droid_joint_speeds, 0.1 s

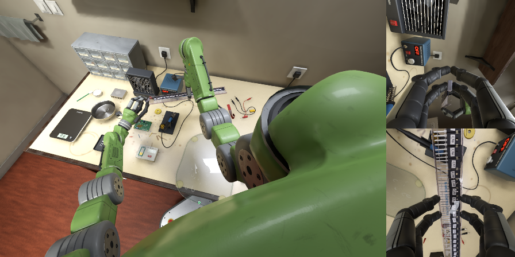R joints 14 20 35 60 114 155 121, 574 -325 219, 0 0 -100, 93 -37 0, 37, tips 18 -27 146, 18 26 145, -18 26 146, -18 -27 146. L joints -10 22 22 23 133 -63 80, 682 -93 209, 55 -83 8, 6 14 99, 0, tips 18 5 146, 18 -8 146, -18 -10 146, -18 8 146. Torso joints 772. Head -32 60. Camera 92 -36 842, 42 -26 -87, -52 -85 0

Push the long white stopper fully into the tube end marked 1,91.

[0.00, 0.00, 0.00, 0.00, 0.00, 0.00, 0.00, 0.82, 0.000, 0.000, 0.000, 0.000, 0.000, 0.000, 0.000, 0.000, 0.000, 0.000, 0.000, 0.000, 0.01, -0.19, 0.25, 0.11, -0.29, 0.12, 0.04, 1.00, 0.000, 0.000, 0.000, 0.000, 0.000, 0.000, 0.000, 0.000, 0.000, 0.000, 0.000, 0.000, 0.000, 0.00, 0.00]
